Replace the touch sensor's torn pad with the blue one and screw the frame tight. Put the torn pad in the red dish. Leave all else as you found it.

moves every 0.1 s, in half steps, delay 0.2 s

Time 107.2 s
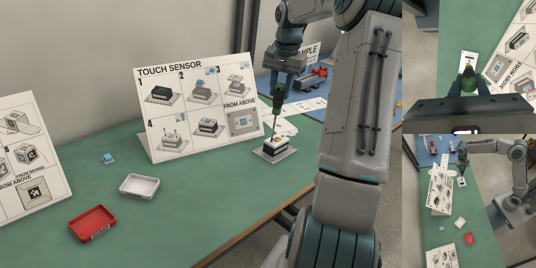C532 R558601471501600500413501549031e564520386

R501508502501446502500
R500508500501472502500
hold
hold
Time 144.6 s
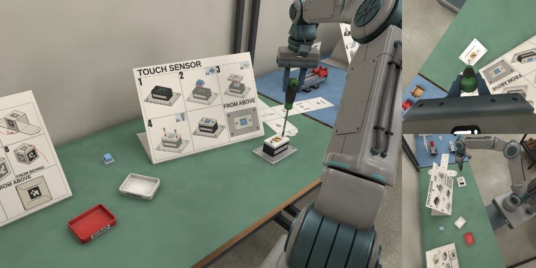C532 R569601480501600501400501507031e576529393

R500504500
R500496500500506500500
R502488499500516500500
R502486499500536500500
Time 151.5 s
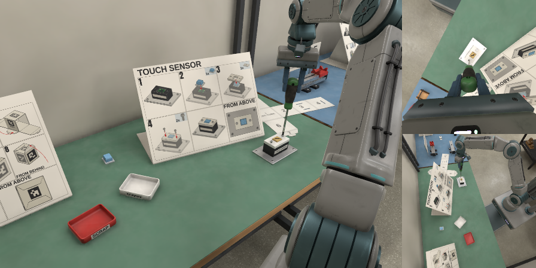C532 R569601480501600501401501514031e576529393

hold
hold
R500498500500506500500
R500490500500516500500
R500488500500534500500
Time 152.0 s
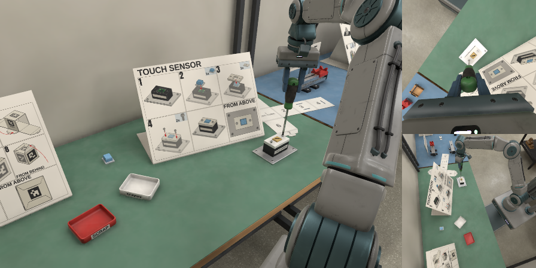C532 R569601480501600501400501506031e577529393

R502490499500554500500
R503498501500580500500
R503498501500602500500
R500498500499612498500e480496503
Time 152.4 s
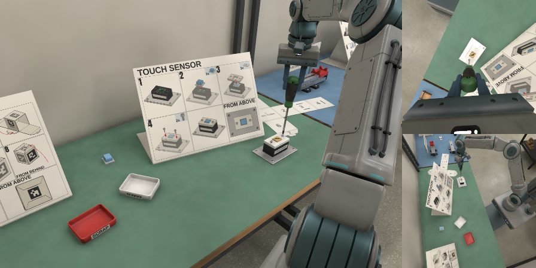C532 R569600480501600501404501528031e575528393

R499496498499612498500
R502498499500612500500
R502498499500614500500
R502498499499614498500
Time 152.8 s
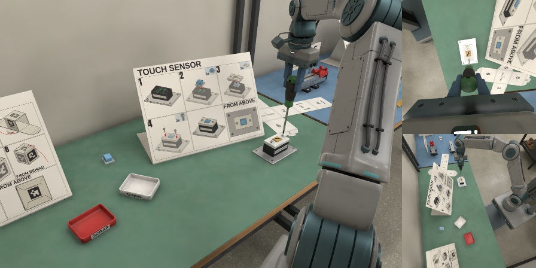C532 R570600480502600500449501586031e571527393

R500498500497614499500
R500496500500612500500
R502496499500612500500
R502498499500614500500
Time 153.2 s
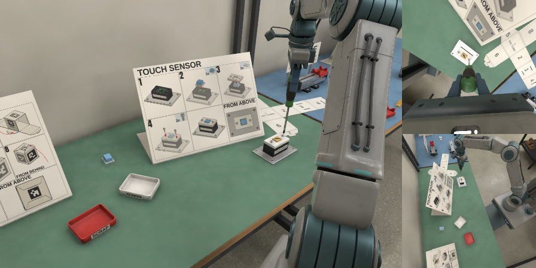C532 R570599480501600499527501596031e566526394

R500498500498614501500
R500498500497614499500
R500498500499614498500
R500500500500614500500
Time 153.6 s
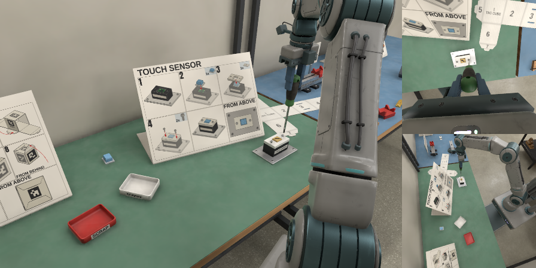C532 R570599480500600499588501548031e561526395

R502498499500614500500e487496499
R503498498500614500500
R502498499499612498500
R499498498500612500500
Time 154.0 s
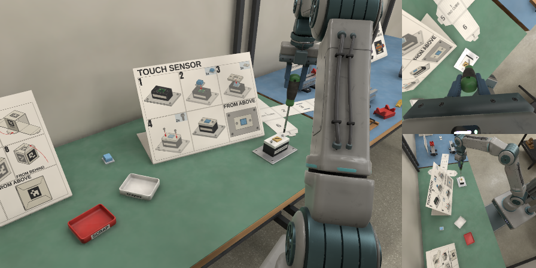C532 R570598480499600499595501470031e557525395

R500496500500612500500
R502496499500610500500
R500498500500604500500
R500498500500580500500
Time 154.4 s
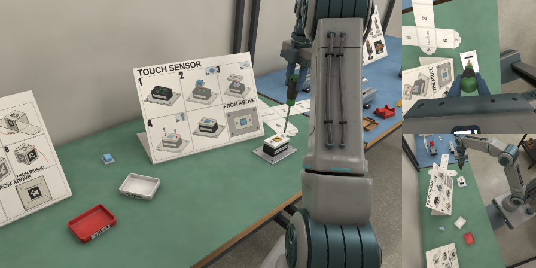C532 R570598480499600500545501411031e553525395

R500498500500554500500
R502498499500526500500
hold
R500500500
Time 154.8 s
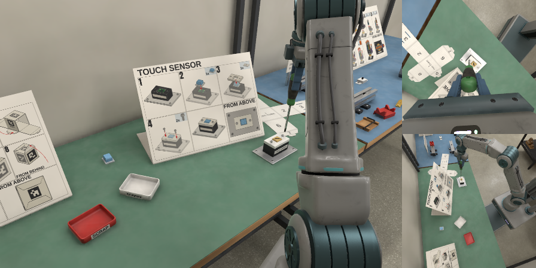C532 R570597480499600501489501401031e549525395

R500500500498500501500
hold
hold
hold
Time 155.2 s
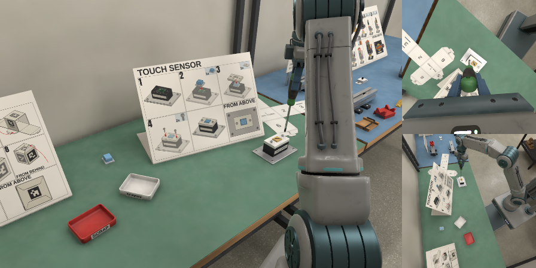C532 R570598480499600501485501401031e549525395

R496506500502494499500
R491512501502488499500
R493516500
R497514499
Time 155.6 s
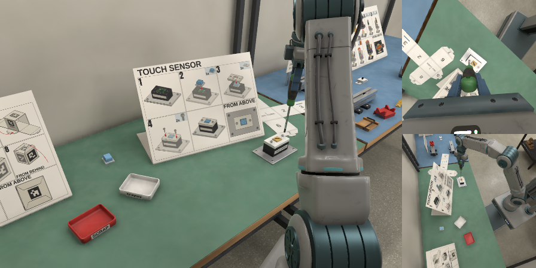C532 R570598480499600501487501401031e549525395

R500512500
R500510500500496500500
R500508500500474500500
R500508500500448500500
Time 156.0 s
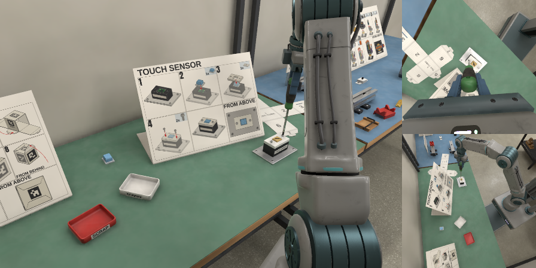C532 R569601480499600501490501401031e549525396

R500508500500418500500
R500508500500396500500
R500508500500384500500e531504500
R500508500500382500500e532504499
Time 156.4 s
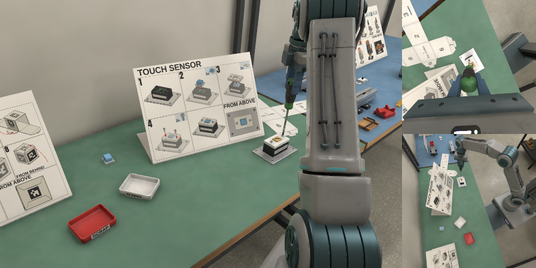C532 R569601480499600501532501405031e551525395

R500508500500382500500
R500508500500382500500
R500508500500382500500
R502508499500382500500
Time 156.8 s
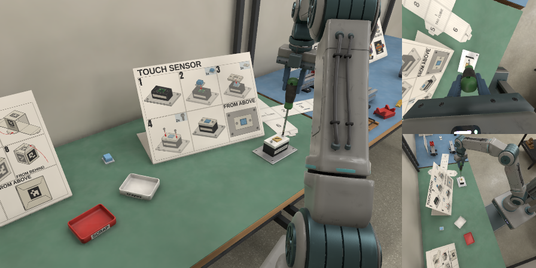C532 R569601480499600500591501459031e556525395

R502508499500382500500
R500508500500382500500
R501508502500382500500
R501508502500382500500
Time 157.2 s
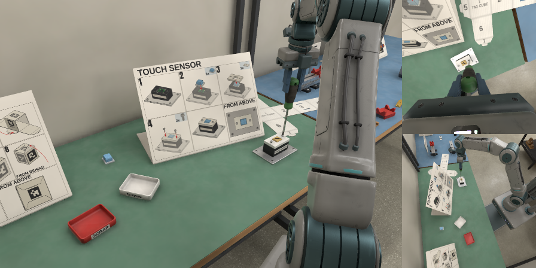C532 R569601480500600499592500539031e560526395

R500508500500384500500
R500508500500382500500e529504498
R502508499500382500500
R503508501500382500500
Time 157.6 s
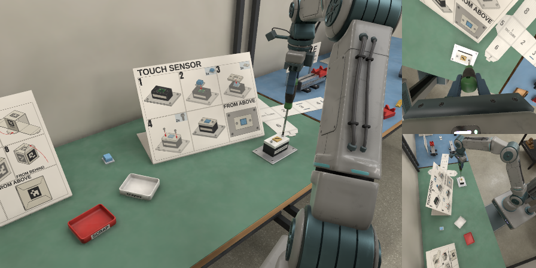C532 R569601480501600499535501594031e564526394

R502508499500382500500
R500508500500382500500
R501508502500386500500
R501508502500392500500
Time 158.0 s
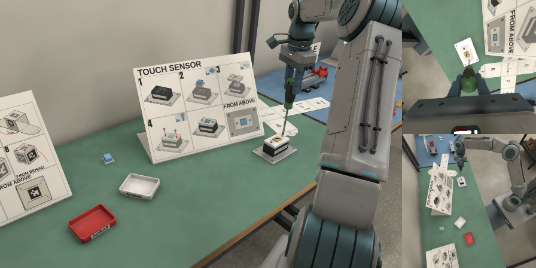C532 R569601480502600500455501589031e570527394

R503508501500416500500
R502508499500444500500
R502508499500472500500
R500508500
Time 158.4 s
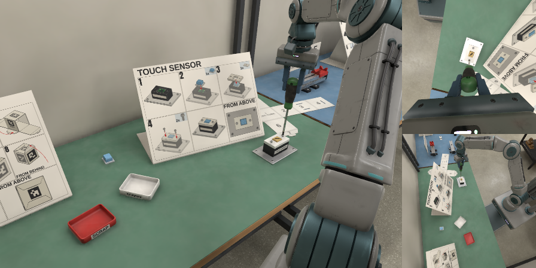C532 R569601480501600501409501542031e574528393

hold
hold
R500490500
R499476494501502497500
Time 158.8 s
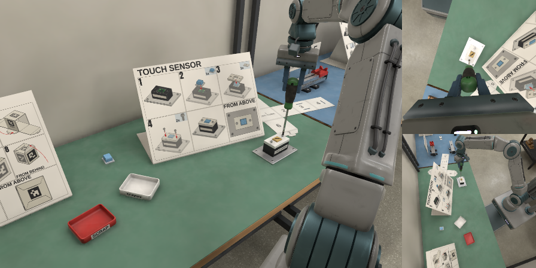C532 R569601480501600501406501535031e575528393

R479470463505512492500
R458478429509522487500
R445488407512524485500e454426408
R443496401512524485500
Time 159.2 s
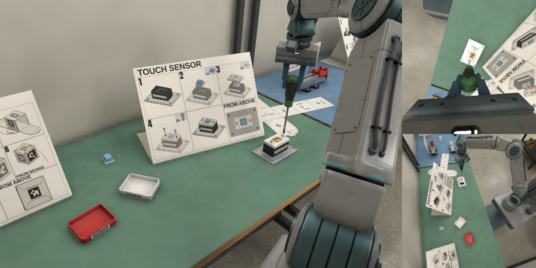C532 R567597476505600503408503540031e573525390

R444500403512524485500
R441498402513526487500
R441498402513526487500
R444500403513524487500
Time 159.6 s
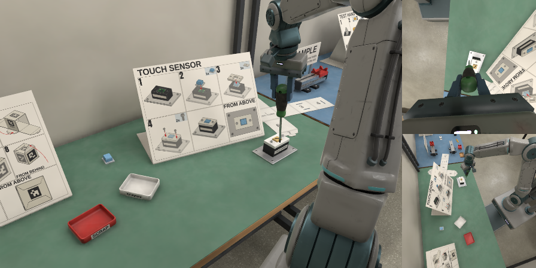C532 R554596454518598512419508558031e559508366

R445502405514524489500
R447512408516524488500
R460542428518526487500
R474574455519526488500
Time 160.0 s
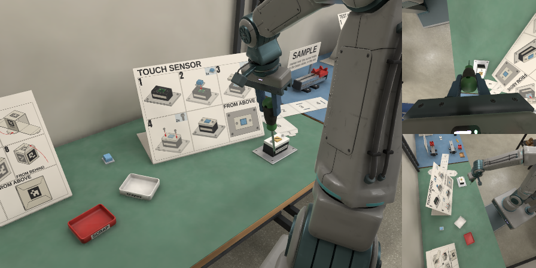C532 R544597437527595518429507570031e549504352

R490588480518524491500
R499580494515518493500
R500558500511512495500
R498538501506508499500
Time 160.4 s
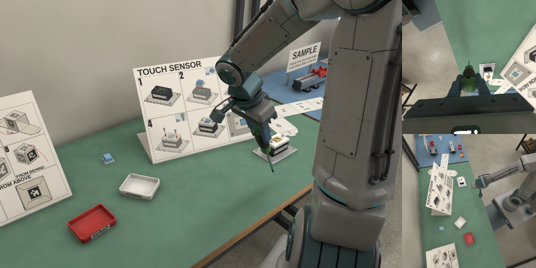C532 R539611428538589524443502582031e546504350

R495522496
R486516490500502500500
R472522482498502501500e502508522
R458536474496500505500
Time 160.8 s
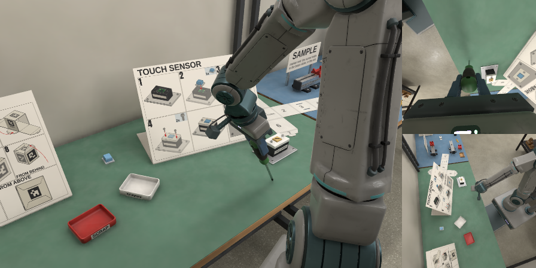C532 R538619428540588526446500584031e547505359

R449554468493500511500
R448566466489500516500
R452576469484500524500
R457580473481500531500
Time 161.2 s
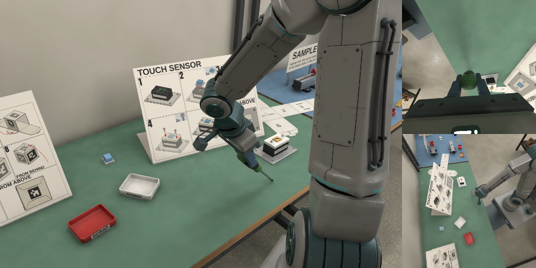C532 R529627422537590524447500585032e547507364

R467578478480500532500
R473570484480500532500
R482558490483500529500e542532556
R487546494485502526500
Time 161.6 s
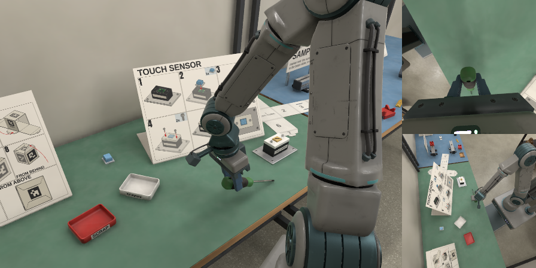C532 R521642417520597512447500585031e548512376

R492534495487502520500
R493526497489500516500
R496518498494500513500
R499512498495500508500
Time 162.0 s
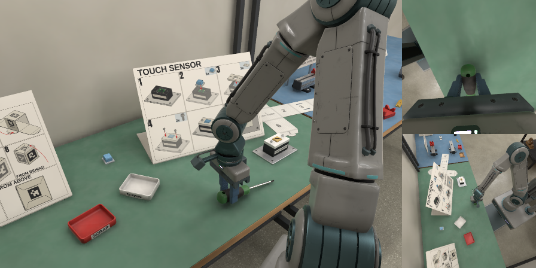C532 R519651416505600503447500585031e555518386

hold
hold
R500504500499500503515
hold
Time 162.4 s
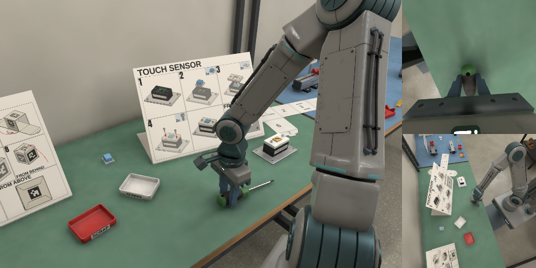C532 R519653416501600501447500585031e558520388

hold
hold
R499500498
hold
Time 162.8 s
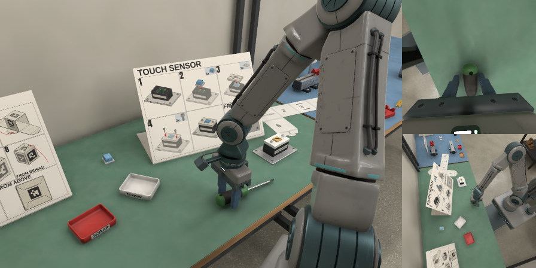C532 R519653416500600500447500585046e559521389

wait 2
R500482500
R501460502
R508430509500498500500
R518418522500496500513
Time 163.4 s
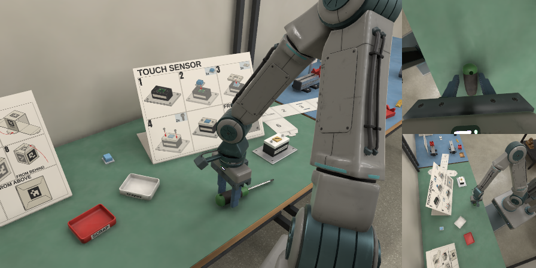C532 R519651416500600500447500585046e559520388

R538436549500496500500
R556468578500494500500
R567490595
R570496598498496501500e556538536
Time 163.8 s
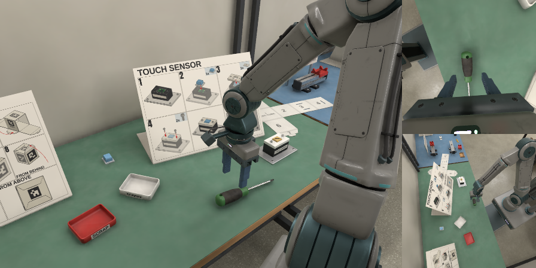C532 R524637422500600501445499584059e565515378

R571498595500496500500e556542536
R571500595500494500500
R571500595
R571498595502496499500
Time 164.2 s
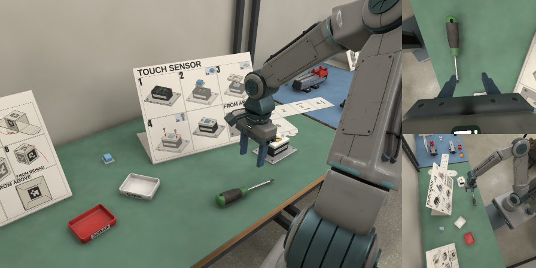C532 R539637442499600500442500582059e576522384

R571498595502496499500
R568498594502494499500
R560500585
R552500571502496499500e522546531
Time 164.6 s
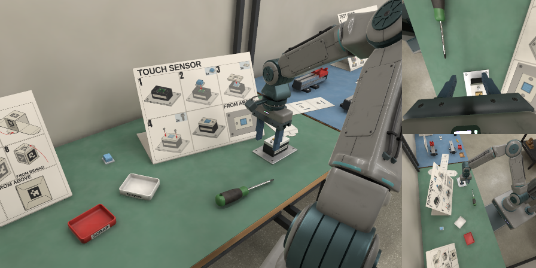C532 R553636461500600499439500580059e584531392

R536500550
R525498532
R511498514
R503500505
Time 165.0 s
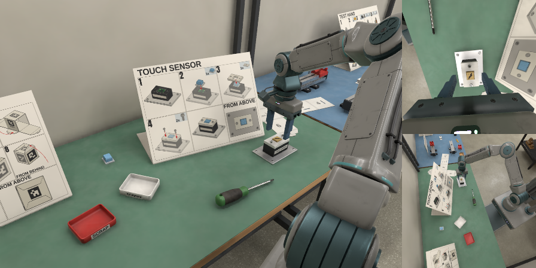C532 R563636474500600500438500578059e588540398

hold
hold
hold
R500510500
R499522498
